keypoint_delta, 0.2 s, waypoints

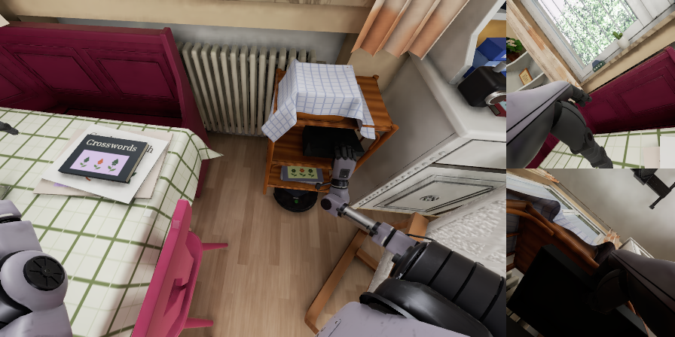R 348 590 446, 11 -8 99, -12 -99 -7, 0, tips 15 37 124, 21 50 125, 5 49 125, -11 48 121, -29 52 109. L -629 308 349, -21 82 53, 34 57 -75, 96, tips 15 12 123, 26 -105 124, 5 -106 125, -16 -106 122, -40 -102 103. Base. Head -37 60. Camera 783, 0 87 50, 100 0 0

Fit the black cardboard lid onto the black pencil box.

R509508552501503499501503500t504530486i498481491m500493496r500494497l500500500 L498499500503499500504501501t500500501i500500500m500500500 B500500500
